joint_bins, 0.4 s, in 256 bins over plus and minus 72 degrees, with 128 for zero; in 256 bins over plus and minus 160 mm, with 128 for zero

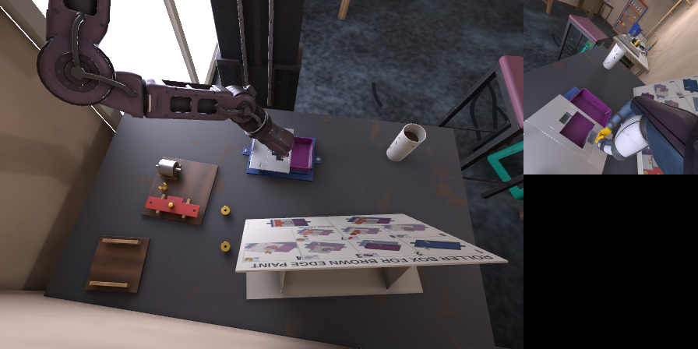R joints 57 12 -128 104 12 -35 51, 228 96 91, -1 -4 -100, 7 100 -4, 6, tips 14 26 104, 14 53 105, 5 38 53, -9 36 47, -18 35 43. Torso joints 902. Base. Camera 575 107 694, -41 -7 -91, -14 99 -1

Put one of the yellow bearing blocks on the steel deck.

121 128 133 122 131 130 118 0 128 128 128 128 128 128 128 128 128 128 128 128 128 128 128 129 128 128 128
